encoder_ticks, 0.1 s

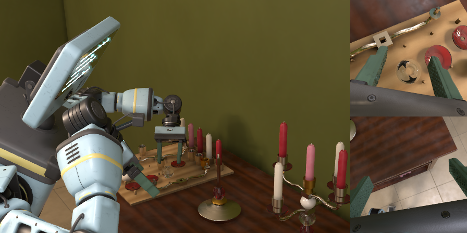R joints 123 45 -43 136 -87 110 -114, 401 -179 355, 54 20 -82, 34 -94 0, 110. L joints 79 79 -54 81 -55 90 -101, 436 469 82, -9 -66 -75, -99 14 0, 59. Torso joints 350. Base. Camera 493 -1256 928, -2 93 -37, 100 0 -4
3450,2564,1562,3592,1057,3303,749,110,2949,2949,1431,2970,1418,3074,904,59,350,0,0,2048

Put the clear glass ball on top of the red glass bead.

3450,2564,1562,3592,1057,3303,749,110,2940,2962,1430,2964,1425,3079,886,59,350,0,0,2048
